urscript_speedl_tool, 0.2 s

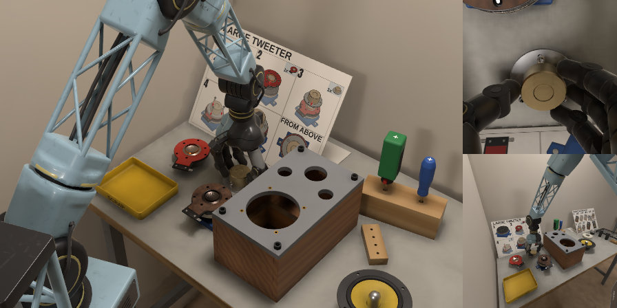R 8 1087 1222, -1 100 2, -67 -2 74, 53, tips 0 -35 176, 30 27 177, 0 41 179, -30 25 176. Camera 1125, -1 65 76, 100 2 0

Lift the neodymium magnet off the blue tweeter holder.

speedl(in_tool([0.021, -0.004, -0.143, 0.00, 0.00, 0.00]), a=5)
rq_move(137)
set_thumb([0.000, -0.045, 0.000])
set_index([0.000, 0.063, 0.003])
set_middle([0.000, 0.029, -0.002])
set_ring([0.000, 0.062, 0.008])
